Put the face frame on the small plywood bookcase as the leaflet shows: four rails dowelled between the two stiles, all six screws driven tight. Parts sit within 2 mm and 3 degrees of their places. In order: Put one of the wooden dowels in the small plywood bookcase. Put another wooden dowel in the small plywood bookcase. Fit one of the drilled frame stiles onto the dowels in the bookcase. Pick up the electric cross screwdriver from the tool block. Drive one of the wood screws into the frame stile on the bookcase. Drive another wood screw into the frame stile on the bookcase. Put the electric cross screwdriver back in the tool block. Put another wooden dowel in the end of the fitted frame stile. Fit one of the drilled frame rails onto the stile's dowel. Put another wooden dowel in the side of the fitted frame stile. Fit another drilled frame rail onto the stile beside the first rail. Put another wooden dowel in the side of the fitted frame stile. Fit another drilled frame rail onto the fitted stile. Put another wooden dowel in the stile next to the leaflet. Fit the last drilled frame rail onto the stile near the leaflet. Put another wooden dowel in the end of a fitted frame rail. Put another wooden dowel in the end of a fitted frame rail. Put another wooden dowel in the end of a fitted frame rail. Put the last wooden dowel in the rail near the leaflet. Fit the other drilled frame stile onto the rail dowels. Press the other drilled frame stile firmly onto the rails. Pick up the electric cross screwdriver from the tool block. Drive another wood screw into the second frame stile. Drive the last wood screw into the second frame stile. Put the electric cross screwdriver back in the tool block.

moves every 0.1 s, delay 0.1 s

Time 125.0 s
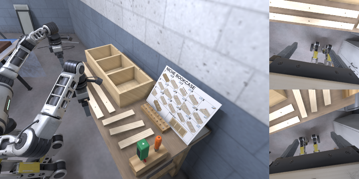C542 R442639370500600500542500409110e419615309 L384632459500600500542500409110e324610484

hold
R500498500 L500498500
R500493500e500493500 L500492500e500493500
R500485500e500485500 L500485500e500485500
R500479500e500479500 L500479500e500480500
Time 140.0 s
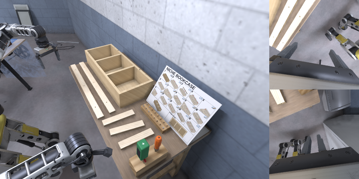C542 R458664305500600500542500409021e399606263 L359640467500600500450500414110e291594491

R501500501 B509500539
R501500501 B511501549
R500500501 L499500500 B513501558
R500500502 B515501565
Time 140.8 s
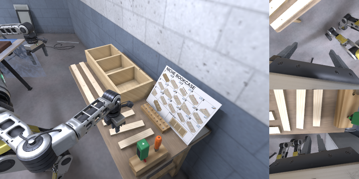C542 R478664360500600500569500428021e436605301 L333640481500600500480500402110e261594483

B517501575
B516501572
B515501568
B514501561
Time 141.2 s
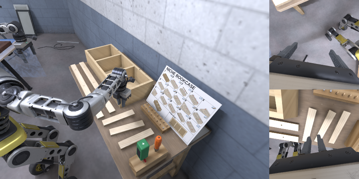C542 R481665401500600500584500445021e454605334 L311640486500600500504500400110e241594471

B512501553
L501500500 B510501543
R500500499 B507500533
B505500522
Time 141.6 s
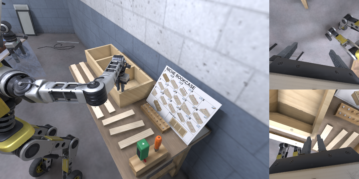C542 R477664431500600500592500460021e461605361 L296640487500600500520500402110e229594460

R501500498 B502500511
L501500500500501500500
hold
hold
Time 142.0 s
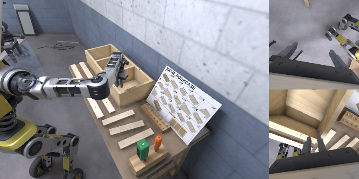C542 R476664438500600500593500464021e463606366 L292640486500600500524500403110e227594457

hold
hold
hold
R507501497
R517502494
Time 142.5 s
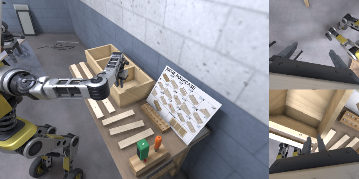C542 R476664437500600500593500464021e463606366 L292640486500600500523500403110e227594457

R530503490
R540504487
R545506484
R547507484
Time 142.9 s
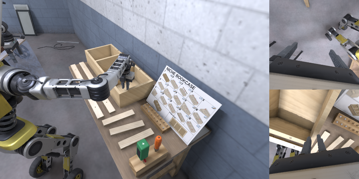C542 R488666434500600500593500464021e463606366 L292640486500600500523500403110e227594457

R545511485
R541517486
R534526488
R526532491e500506519
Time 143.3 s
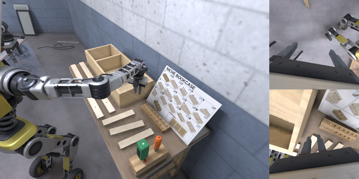C542 R507671427500600500593501464021e463608370 L292640486500600500523500403110e227594457

R518528495
R512519497
R505510498
hold
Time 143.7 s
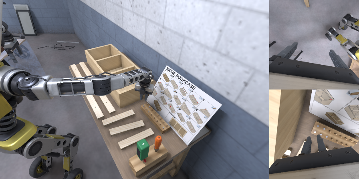C542 R516682424500600500593500464021e463611378 L292640486500600500523500403110e227594457

hold
R501500492
R502500481
R503500467
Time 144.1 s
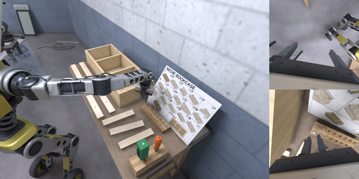C542 R516683423500600500593500464021e463611377 L292640486500600500524500403110e227594457

R504500455
R504500448
R504499446
R504500447
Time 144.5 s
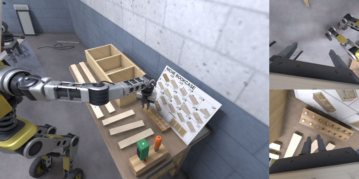C542 R518683401500600500593500464021e461612357 L292640486500600500523500403110e227594457

R504500451499500500500
R503500463
R502500476
R501500488
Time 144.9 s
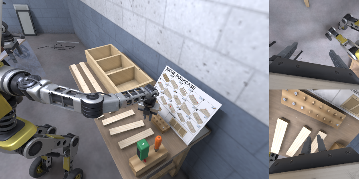C542 R520683383500600500593500464021e458613347 L292640486500600500523500403110e227594457

hold
hold
hold
B502500505
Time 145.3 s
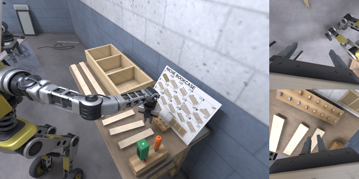C542 R520683381500600500593500464021e458613347 L292640486500600500523500403110e227594457

B508500519
B516501537
R500500503 L499501501 B521501550
R500500503 B523501555
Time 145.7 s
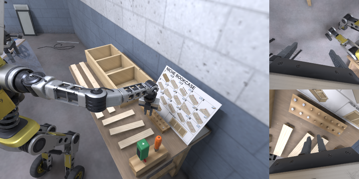C542 R521683400500600500596500471021e461613357 L286640487500600500531500405110e224594454

B521501549
B515500535
R500500498 B507500516
R501500496 L501499499
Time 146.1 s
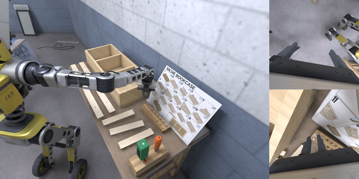C542 R520683433500600499599499484021e466613385 L275640488500600500543500410110e217594446

hold
R500500500
hold
hold
hold
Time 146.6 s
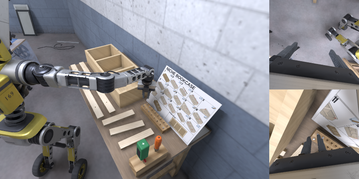C542 R520683431500600500599500483021e466613385 L275640488500600500543500410110e217594446

R502501493
R505503484
R509506471
R512508461
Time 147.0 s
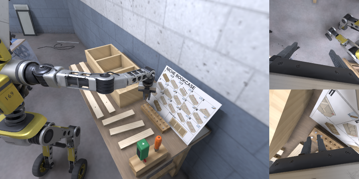C542 R522684424500600500599499483021e465614382 L275640488500600500543500410110e217594446

R513508456
R513508457
R510506467
R507503480
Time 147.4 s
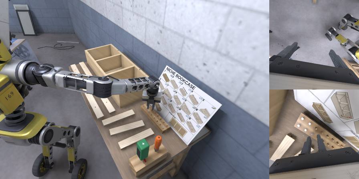C542 R527687408500600500599500483021e464614378 L275640488500600500543500410110e217594446

R503502490
R501501497
hold
hold
R500504500
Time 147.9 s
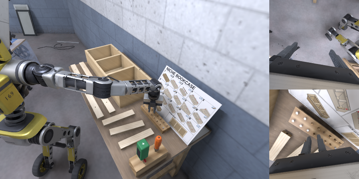C542 R528688405500600500599500484021e464614377 L275640488500600500543500410110e217594446

R500508500
R500511500
R500513500
R500512500
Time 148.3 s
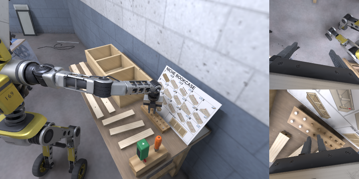C542 R528692404500600500599500483021e465614379 L275640488500600500543500410110e217594446

R500509500
R500506500
R500504500
R501503500
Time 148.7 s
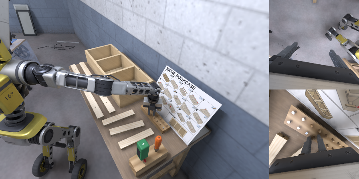C542 R528695404500600500599500483021e465615380 L275640488500600500543500410110e217594446

hold
R500500500
hold
R500500500500500501480
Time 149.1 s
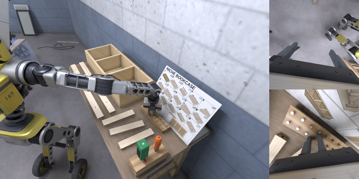C542 R528696404500600500599500484021e465615381 L275640488500600500543500410110e217594446

hold
R500500500500500500500
hold
R500499500
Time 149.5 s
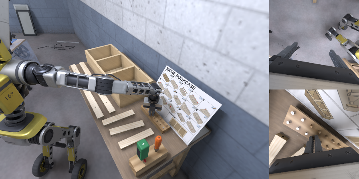C542 R528696404500600500599500484006e465615382 L275640488500600500543500410110e217594446

R500496500
R500491500
R499484500
R499477501
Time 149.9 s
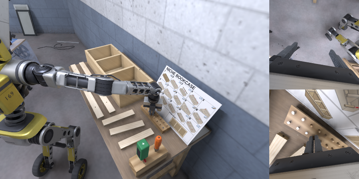C542 R528694404500600500599500483006e465615380 L275640488500600500543500410110e217594446

R498473504
R495471509
R488468519
R482465529
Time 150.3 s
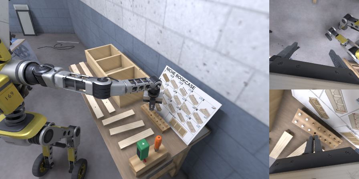C542 R527683406500600500599500484006e464614375 L275640488500600500543500410110e217594446

R478464536
R475465539
R473470542
R473476545
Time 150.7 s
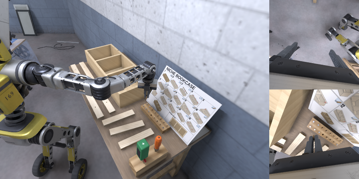C542 R518667421500600500599500483006e463612374 L275640488500600500543500410110e217594446

R471486548
R469494549
R468498550
R468499551
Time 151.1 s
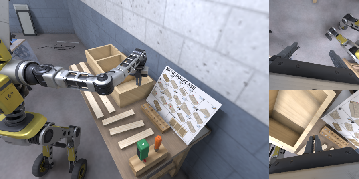C542 R505660441500600500599500483006e465611381 L275640488500600500543500410110e217594446

R468500551
R469500551
R469500551e500496538 Le500500500
R469500551e498495541
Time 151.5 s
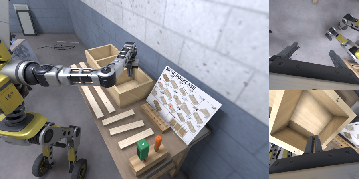C542 R491660463500600499599500483006e467611396 L275640488500600500543500410110e217594446

R469499551501500500500e495495542
R468500550
R468499551
R468500551
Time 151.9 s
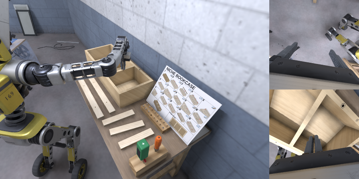C542 R475659488500600500599500483006e463609420 L275640488500600500543500410110e217594446

R469500551
R469500550
R469500548
R472500545
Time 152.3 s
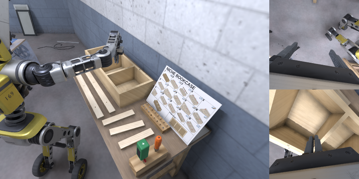C542 R463659508499600500599501483006e456609436 L275640488500600500543500410110e217594446

R479500535
R486500522
R494500510
hold
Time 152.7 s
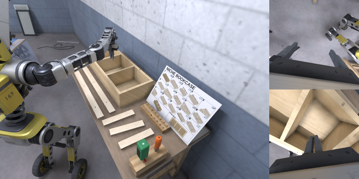C542 R453660524500600500599500484006e442609453 L275640488500600500543500410110e217594446

hold
hold
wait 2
B507500498
B520500495
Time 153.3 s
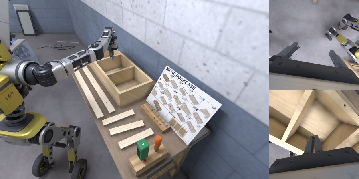C542 R453660524500600500599500484006e442609452 L275640488500600500543500410110e217594446

B535500491
B546499488
B554499486
B559499485
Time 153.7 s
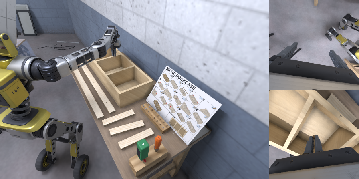C542 R460659536500600500598500481006e448609468 L281640506500600500540500408110e223594469

R500500501 B560500485
B556500486
B548499488
B538499491
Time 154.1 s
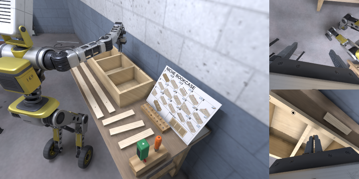C542 R469660554500600500597500477006e454609483 L290640530500600500536500407110e229594492

B525500494
B511500497
B502500507
B499500524
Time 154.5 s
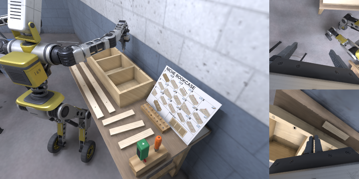C542 R475660563500600500597500475006e458608493 L295640543500600500535500406110e233594506

R499500501 L499500500 B499500538
B500500540
R499500500 B501500528
hold
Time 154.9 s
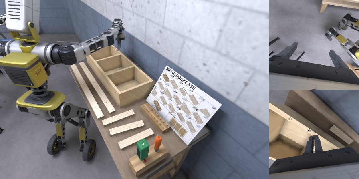C542 R463659574500600500599500484006e452609503 L285640537500600500543500410110e227594495

R502501499
R502500499 L501500500
hold
hold
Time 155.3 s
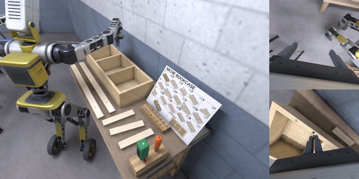C542 R461660576500600500599500486006e452609505 L284640536500600500545500411110e227594493

R500501501
R500502502
R499502502
R499502502
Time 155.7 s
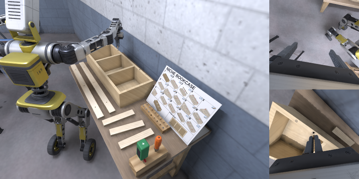C542 R461660577500600500599500486006e451609505 L284640536500600500545500411110e227594493

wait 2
R500500500
hold
R500501500
R500503500
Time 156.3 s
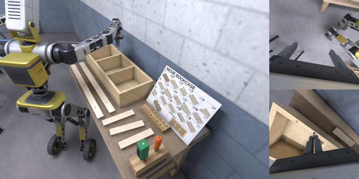C542 R460660577500600500599500486006e451609506 L284640536500600500545500411110e227594493

R500506500
R500508501
R501509501
R500508500
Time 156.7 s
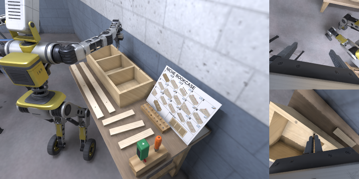C542 R460663578500600500599500486006e450610506 L284640536500600500545500411110e227594493

R500507500
R500505500
R500503500
R500502500
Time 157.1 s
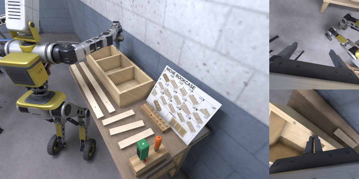C542 R461666577500600500599500486006e450611506 L284640536500600500545500411110e227594493

hold
hold
R500504500
R500507499
hold
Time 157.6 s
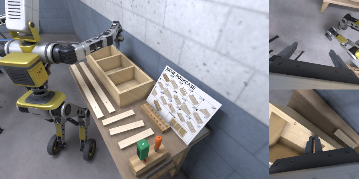C542 R461666578500600501599500486006e450612506 L284640536500600500545500411110e227594493

R500506498
R500504498
R500502498
R500501498
R500500498
R500499498
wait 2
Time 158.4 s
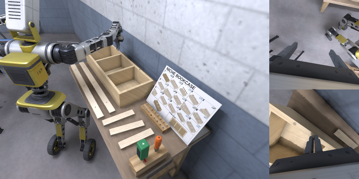C542 R461666578500600501599500486006e450612506 L284640536500600500545500411110e227594493

R500500500500500500500
hold
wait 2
R500500499500500500514
R500500499500500500510
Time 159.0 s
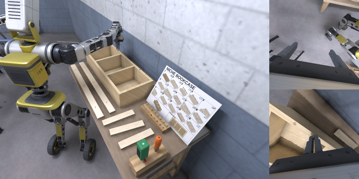C542 R461666578500600501599500486009e450612506 L284640536500600500545500411110e227594493

R500500500
hold
R500498500
R500495498
